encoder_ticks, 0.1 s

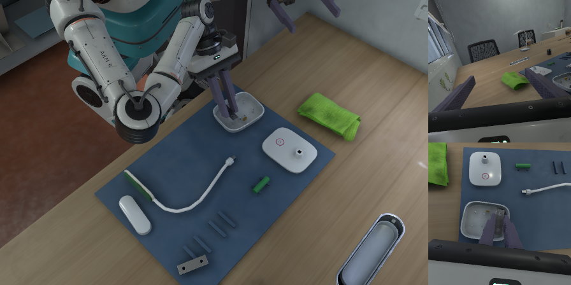R joints 69 34 -84 134 -133 114 118, 396 -160 54, 45 -24 -86, -47 -88 0, 19. L joints -3 7 14 125 70 -60 128, 507 156 158, 75 -65 -7, -66 -75 -8, 128. Torso joints 262. Base. Camera 625 -724 802, -24 50 -83, 90 43 0
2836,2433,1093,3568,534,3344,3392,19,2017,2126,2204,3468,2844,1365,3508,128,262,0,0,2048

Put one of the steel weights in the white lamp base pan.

2832,2437,1088,3565,526,3335,3388,0,2017,2126,2204,3468,2843,1364,3508,128,262,0,0,2048
